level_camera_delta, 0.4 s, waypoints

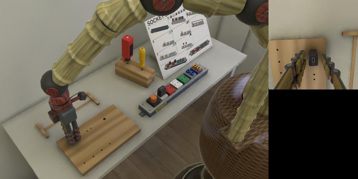R -241 814 544, -1 100 0, -68 0 73, 42. Base. Camera 879, 0 72 69, 100 0 0

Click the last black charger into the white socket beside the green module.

R500505500500500500500 B500500500
